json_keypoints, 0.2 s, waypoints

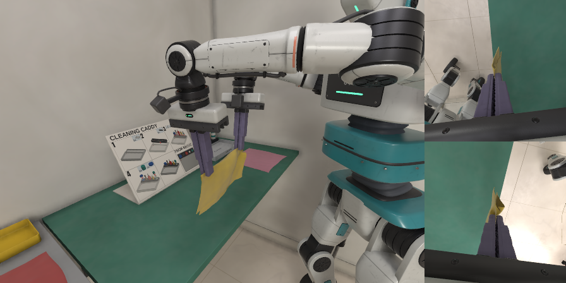R 458 -60 255, 11 14 -98, -76 65 0, 2. L 580 88 255, -11 -13 -99, 76 -65 0, 2. Base. Camera 619 545 480, -12 -94 -32, -99 14 -5
{"right": {"points": [444.8, -76.2, 373.1, 466.8, -66.8, 255.0, 449.9, -52.5, 255.0]}, "left": {"points": [594.0, 103.7, 373.4, 589.0, 80.8, 255.2, 571.9, 95.2, 255.3]}, "base": [0.0, 0.0, 0.000]}

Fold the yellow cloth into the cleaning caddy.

{"right": {"points": [445.3, -75.4, 373.1, 467.2, -65.8, 255.0, 450.3, -51.6, 255.0]}, "left": {"points": [594.8, 104.8, 373.4, 590.5, 81.1, 255.2, 571.9, 96.8, 255.3]}, "base": [8.4, 0.5, 0.070]}
